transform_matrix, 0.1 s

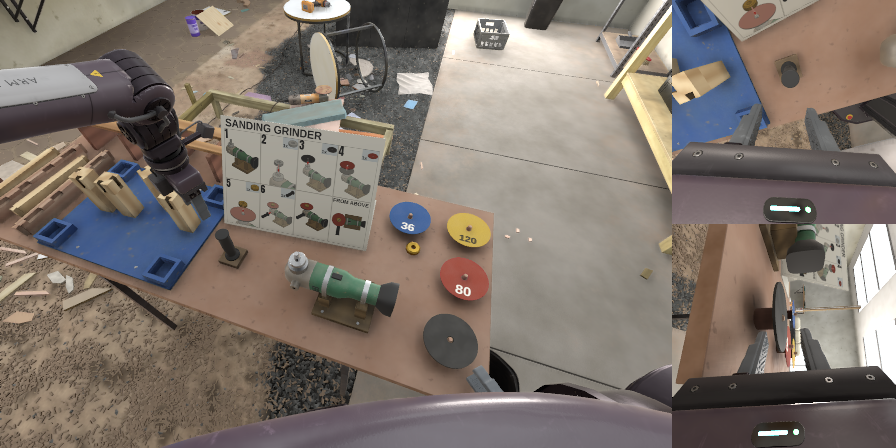R 193 -310 59, 96 24 -14, 13 3 99, 39. L 590 216 228, 0 0 -100, -78 -62 0, 52. Base. Camera 125 -13 722, 59 -10 -80, -16 -99 0
right matrix: -0.246 0.132 0.960 0.193 0.969 0.030 0.244 -0.310 0.003 0.991 -0.135 0.059; gripper: 0.039
left matrix: 0.621 -0.784 0.003 0.590 -0.784 -0.621 0.000 0.216 0.002 -0.003 -1.000 0.228; gripper: 0.052
base: 0.000 0.000 0.000

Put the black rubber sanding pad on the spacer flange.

right matrix: -0.246 0.135 0.960 0.197 0.969 0.038 0.243 -0.310 -0.004 0.990 -0.140 0.058
left matrix: 0.621 -0.784 0.002 0.591 -0.784 -0.621 0.000 0.217 0.001 -0.002 -1.000 0.227
